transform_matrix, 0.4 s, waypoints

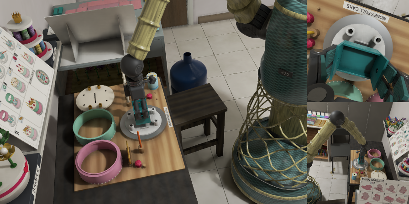R 667 -407 99, 0 0 -100, 65 76 0, 83. Camera 1337 366 1104, -50 -52 -69, -64 76 -11
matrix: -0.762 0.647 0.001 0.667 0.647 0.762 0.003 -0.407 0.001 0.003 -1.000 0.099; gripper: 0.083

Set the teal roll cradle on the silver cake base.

matrix: -0.760 0.650 0.002 0.666 0.650 0.760 0.000 -0.408 -0.001 0.001 -1.000 0.091; gripper: 0.075
